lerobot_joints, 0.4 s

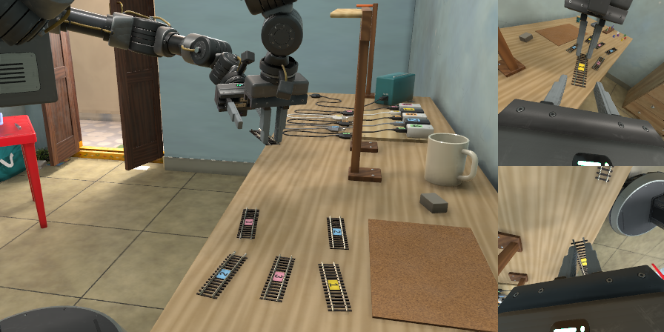R joints -46 136 20 109 -34 23 67, 493 -383 116, 4 22 -97, -99 17 0, 18. L joints 75 -6 -91 66 -26 20 -115, 511 -272 119, -16 -91 -39, -99 17 0, 52. Torso joints 658. Camera 24 -1162 376, 45 83 -33, 88 -47 0
{"right_j1.pos": -46.5, "right_j2.pos": 136.0, "right_j3.pos": 19.6, "right_j4.pos": 108.9, "right_j5.pos": -34.2, "right_j6.pos": 22.9, "right_j7.pos": 66.7, "right_grip.pos": 16, "left_j1.pos": 75.1, "left_j2.pos": -5.7, "left_j3.pos": -90.6, "left_j4.pos": 65.6, "left_j5.pos": -25.7, "left_j6.pos": 20.1, "left_j7.pos": -115.3, "left_grip.pos": 47, "t1.pos": 658.2}

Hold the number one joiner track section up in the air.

{"right_j1.pos": -46.5, "right_j2.pos": 135.9, "right_j3.pos": 19.5, "right_j4.pos": 108.9, "right_j5.pos": -34.2, "right_j6.pos": 22.9, "right_j7.pos": 66.7, "right_grip.pos": 0, "left_j1.pos": 74.4, "left_j2.pos": -8.6, "left_j3.pos": -91.3, "left_j4.pos": 61.2, "left_j5.pos": -24.9, "left_j6.pos": 22.0, "left_j7.pos": -116.2, "left_grip.pos": 38, "t1.pos": 658.2}
